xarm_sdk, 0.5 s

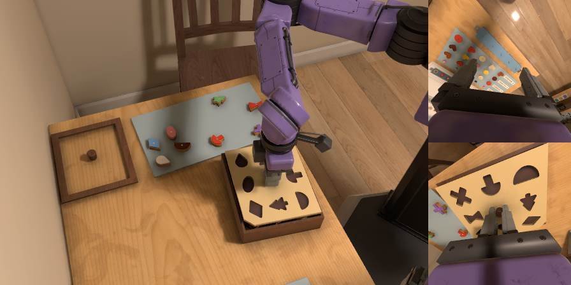R 425 -353 884, 0 0 -100, 75 66 0, 15. L 581 4 1028, 0 0 -100, 0 100 0, 94. Base. Camera 921 -141 1694, -49 -36 -80, -59 80 0
right.set_servo_cartesian([424.8, -352.5, 883.7, -179.9, 0.0, 131.0])
right.set_gripper_position(135)
left.set_servo_cartesian([580.9, 4.5, 1027.8, -180.0, 0.0, 179.9])
left.set_gripper_position(850)
base.move(0.0, 0.0, 0.0)

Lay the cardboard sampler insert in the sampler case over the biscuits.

right.set_servo_cartesian([424.4, -352.2, 873.1, -179.9, 0.0, 131.0])
right.set_gripper_position(69)
left.set_servo_cartesian([580.8, 4.5, 1027.8, -180.0, 0.1, 179.9])
base.move(0.2, 0.0, 0.0)
